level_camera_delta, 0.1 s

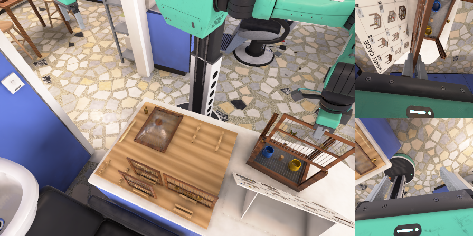R -475 461 881, 0 100 0, -76 0 65, 110. L 428 537 325, 17 98 -12, 56 0 83, 5. Base. Camera 930, -2 81 59, 100 2 0

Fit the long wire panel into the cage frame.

R500500500500500500500 L500505500500500500495 B500500500
